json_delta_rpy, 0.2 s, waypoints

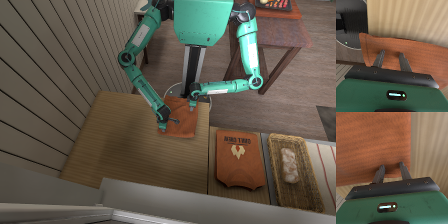R 645 -139 821, 0 0 -100, 100 0 0, 43. L 443 35 821, 1 0 -100, 100 0 1, 43. Base. Camera 1129 -15 1871, -50 -10 -86, -17 98 -1

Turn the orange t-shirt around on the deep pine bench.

{"right": {"position": {"x": -6.1, "y": 1.4, "z": -2.1}, "rotation": {"roll": 0.2, "pitch": 0.3, "yaw": 0.7}}, "left": {"position": {"x": -8.2, "y": -0.9, "z": -2.3}, "rotation": {"roll": -0.1, "pitch": 0.4, "yaw": 0.8}}, "base": {"forward": -0.1, "left": -0.1, "turn_left": 0.0}}
